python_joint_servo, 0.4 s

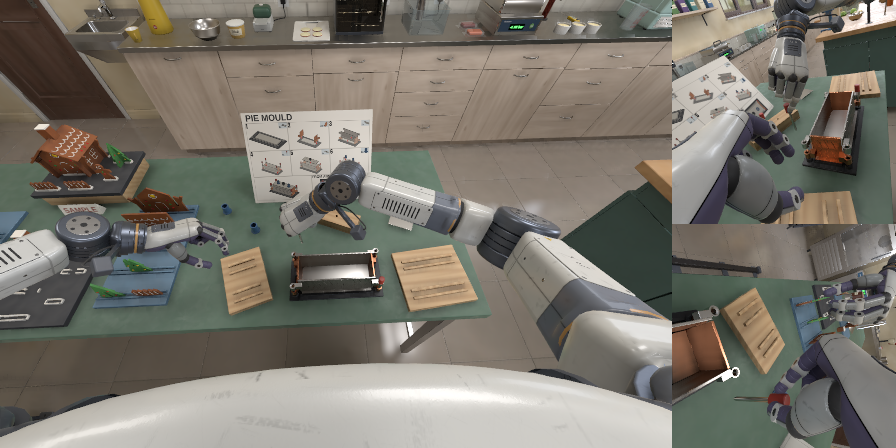R joints 55 21 -74 93 75 -54 -65, 498 77 167, 39 17 -91, -46 89 -3, 3, tips 15 33 124, 16 57 126, 7 45 63, -10 42 56, -22 42 51. L joints 39 80 -67 107 140 -39 -63, 413 261 199, -14 -45 -88, -60 75 -28, 33, tips 15 -23 124, 24 -71 125, 6 -71 125, -10 -40 66, -21 -39 60. Torso joints 885. Base. Head -3 55. Camera 122 -4 726, 57 -3 -82, -5 -100 0
right.servo_j([0.960, 0.366, -1.287, 1.624, 1.309, -0.951, -1.136])
right.gripper.move(0.003)
right.move_thumb(0.015, 0.033, 0.124)
right.move_index(0.016, 0.057, 0.126)
right.move_middle(0.007, 0.045, 0.063)
right.move_ring(-0.010, 0.042, 0.056)
right.move_little(-0.022, 0.042, 0.051)
left.servo_j([0.675, 1.397, -1.168, 1.868, 2.451, -0.686, -1.094])
left.gripper.move(0.033)
left.move_thumb(0.015, -0.023, 0.124)
left.move_index(0.024, -0.071, 0.125)
left.move_middle(0.006, -0.071, 0.125)
left.move_ring(-0.010, -0.040, 0.066)
left.move_little(-0.021, -0.039, 0.060)
torso.move(0.885)
base.move(0.000, 0.000, 0.000)
head.move(-0.051, 0.961)

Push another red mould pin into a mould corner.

right.servo_j([0.955, 0.331, -1.307, 1.653, 1.281, -0.963, -1.100])
right.gripper.move(0.000)
right.move_thumb(0.015, 0.038, 0.123)
right.move_index(0.017, 0.051, 0.125)
right.move_middle(0.007, 0.044, 0.067)
right.move_ring(-0.010, 0.041, 0.059)
right.move_little(-0.021, 0.040, 0.054)
left.servo_j([0.675, 1.396, -1.168, 1.868, 2.450, -0.686, -1.094])
left.move_thumb(0.014, -0.023, 0.124)
left.move_little(-0.021, -0.039, 0.059)
head.move(-0.052, 0.961)
